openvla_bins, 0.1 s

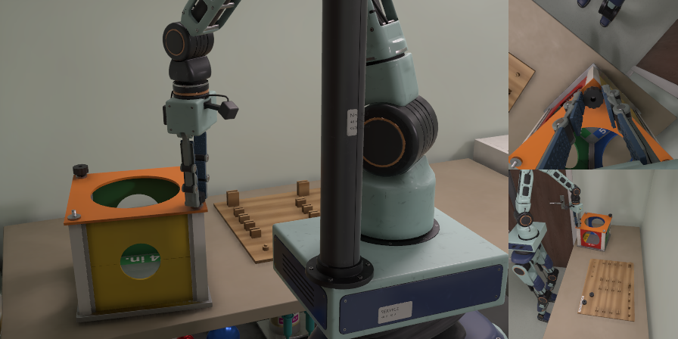R -108 40 1256, 2 94 34, -31 33 -89, 31. Base. Camera 696, -2 -94 -33

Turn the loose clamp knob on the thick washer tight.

128 128 128 127 129 128 0 128 128 128
